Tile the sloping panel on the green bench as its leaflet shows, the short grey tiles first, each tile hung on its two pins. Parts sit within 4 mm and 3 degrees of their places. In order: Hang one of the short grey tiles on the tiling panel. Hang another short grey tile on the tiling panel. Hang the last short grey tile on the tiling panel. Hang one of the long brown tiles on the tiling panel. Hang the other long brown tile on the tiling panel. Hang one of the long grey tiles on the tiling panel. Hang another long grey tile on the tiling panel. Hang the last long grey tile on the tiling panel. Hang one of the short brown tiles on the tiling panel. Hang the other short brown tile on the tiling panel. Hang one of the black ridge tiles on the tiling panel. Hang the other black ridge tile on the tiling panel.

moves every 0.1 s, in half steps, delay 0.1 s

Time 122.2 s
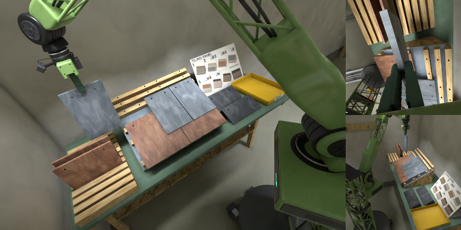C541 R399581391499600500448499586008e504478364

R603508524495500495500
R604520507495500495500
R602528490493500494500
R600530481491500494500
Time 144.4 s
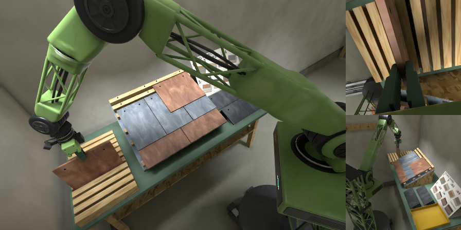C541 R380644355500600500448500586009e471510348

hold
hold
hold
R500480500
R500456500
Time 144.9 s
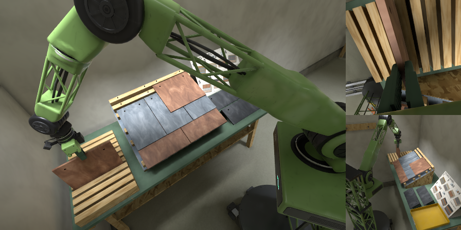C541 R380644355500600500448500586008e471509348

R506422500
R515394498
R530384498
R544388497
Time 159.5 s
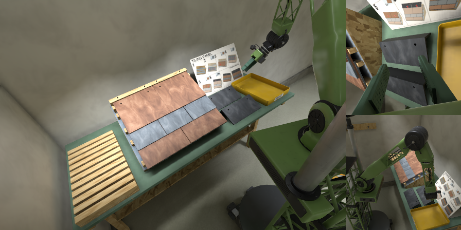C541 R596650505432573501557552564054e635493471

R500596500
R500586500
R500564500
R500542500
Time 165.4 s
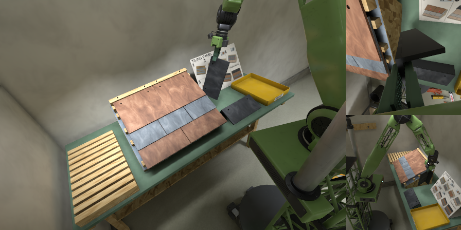C541 R545613489472595488564527572008e588464430

R505434512498536501500
R505436512498536501500
R507438512498536499500
R505438512498536499500
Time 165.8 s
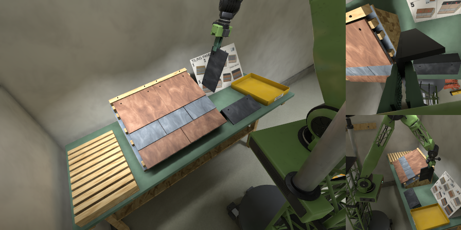C541 R547600492471595495581528551008e593458420

R506436510499536502500
R508436510499536502500
R508438508498536501500
R506438510498536501500
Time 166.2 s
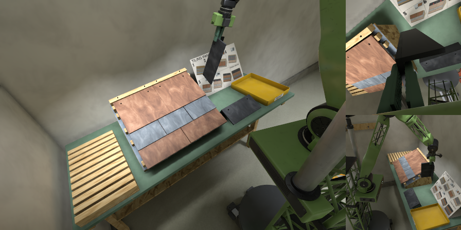C541 R548587494471596502592527527008e597453410

R507438512498536501500
R508438510498534501500
R506446510499530502500
R504458507502524501500
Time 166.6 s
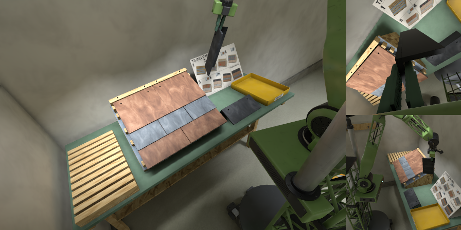C541 R550575496473596508596527501008e600450403

R503470503499516502500
R502482501
R499492502499502502500
hold
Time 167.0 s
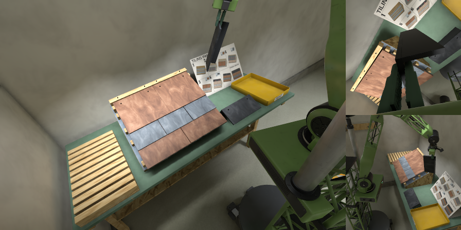C541 R550570497474596511596527491008e601448399

hold
hold
B500500506
B500500518
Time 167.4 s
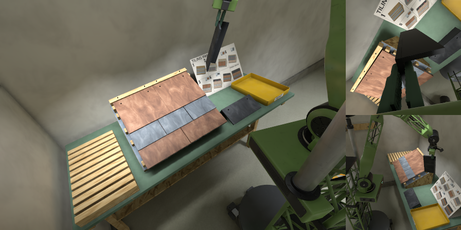C541 R550570497474596511596527491008e601448399

B500500531
B500500543
B500500553
B500500562
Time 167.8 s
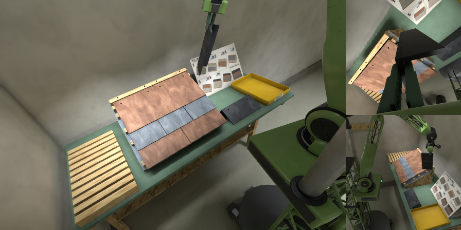C541 R533570489473596508596527501008e595448397

B500500568
R500494500499500504500 B500500573
B500500575
B500500575
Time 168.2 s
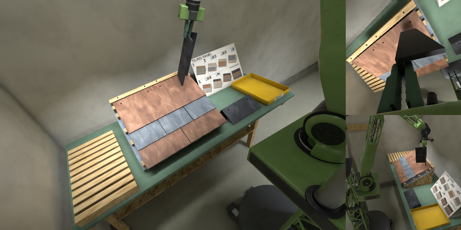C541 R502570466471596501594528521008e583448390

B500500573
B500500569
B500500562
B500500554
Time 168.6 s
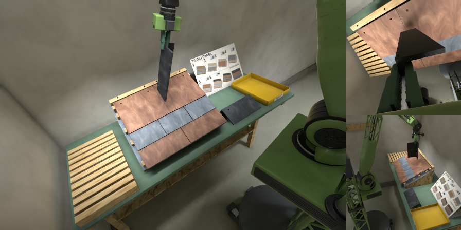C541 R476570437471596495587528541008e571448379

B500500544
B500500532
B500500519
hold
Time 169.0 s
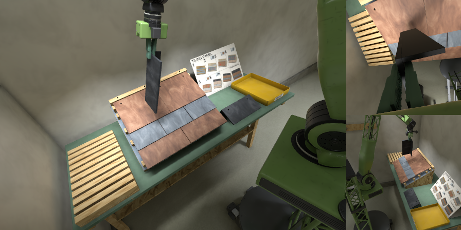C541 R464570417472596492581528552008e565448371

hold
R498494501499500502500 B500500500
R482492504503500503500
R463490507505500505500
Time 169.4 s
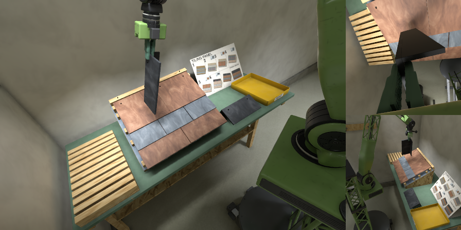C541 R463570417472596492581528552008e565448371

R435486511508500508500
R413482516512500509500
R398480518516500510500
R393482519516500510500
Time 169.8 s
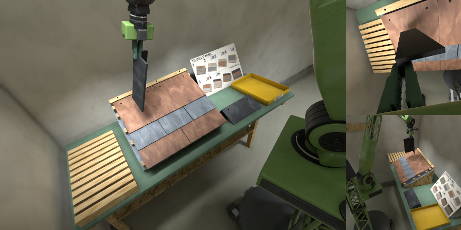C541 R447568421467594501579527554008e558451372

R393488521515500512500
R393496521515500512500
R410514519512500509500
R431532519508498508500
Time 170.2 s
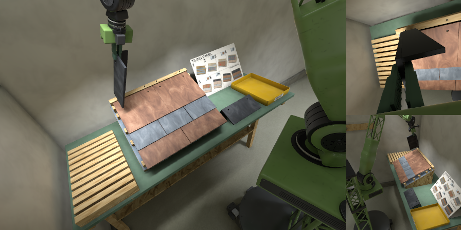C541 R424567426460591514578526557008e545456374

R462540519505498505500
R490536520
R524528527497498505500
R547522540495498511500
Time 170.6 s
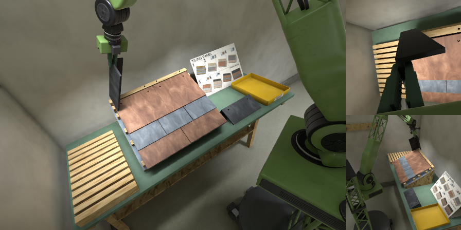C541 R417577429457589515576527559008e535462377

R563528552497498510500
R560538553498498506500
R556546552499498504500
R552550551497498503500
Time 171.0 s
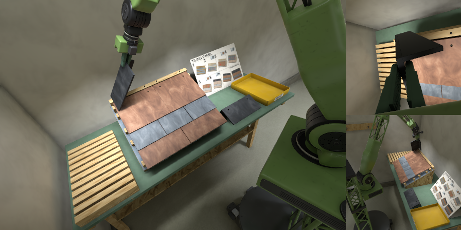C541 R430583441446584508569539560011e542460386

R543554547497498503500
R540558544497498503500
R533564540495498505500
R526572540495496505500
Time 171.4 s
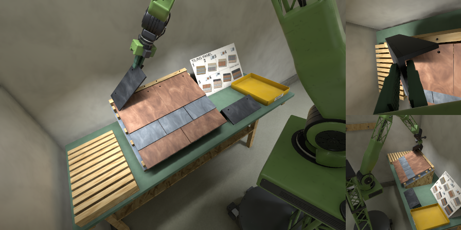C541 R438593450439579502564548561014e543464397

R521570537497496505500
R516556527497498503500
R510538517498500499500
R504522507
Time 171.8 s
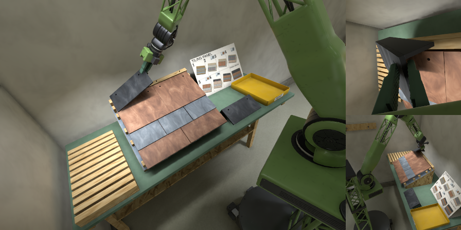C541 R441603456434575496558555561016e540469407

hold
hold
R505522505502502494500
R505538512501500496500
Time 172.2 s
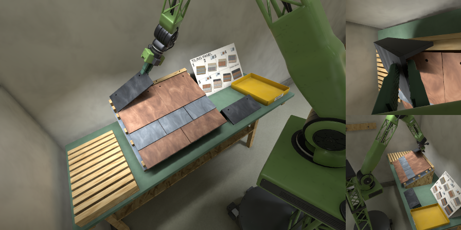C541 R442605457433575496558555561017e539470409

R506548516501500498500
R506548516499500498500
R504544518499500498500
R502542515499498498500
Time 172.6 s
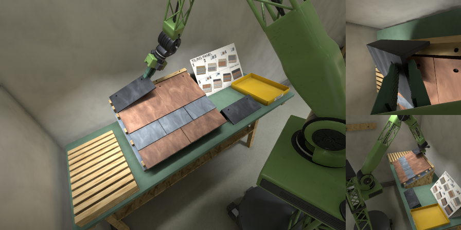C541 R442614461431572494555558560018e536476416

R501536513501500498500
R501530511501500498500
R500524508
R500520508501500496500
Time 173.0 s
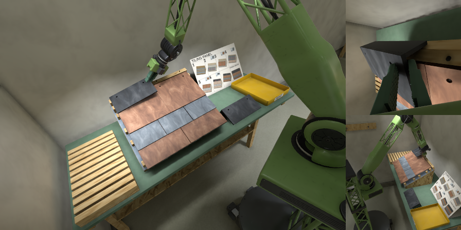C541 R442620463430571492553560560019e534480421

R500518506
R500520506
R500518506
R500516506505504491500
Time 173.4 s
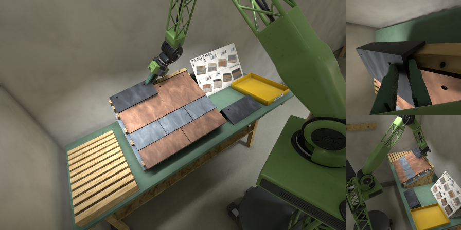C541 R442624464429570491552560560020e532483424

R500514506508504488500
R501512504508506488500
R499512504505504489500
R499514504505504489510
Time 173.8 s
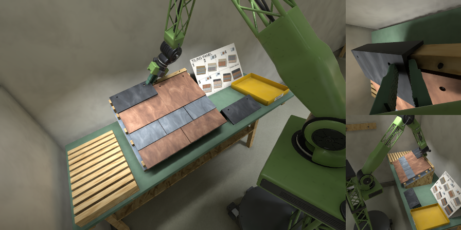C541 R442625465432573494556557561020e531483423

R499514504505502491507
R497514503504502493500
hold
hold
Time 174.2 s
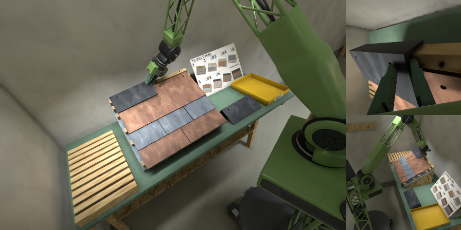C541 R442625465434575496558554561025e531482422

hold
R511502505
R526486503501500498529
R547460494500494500500
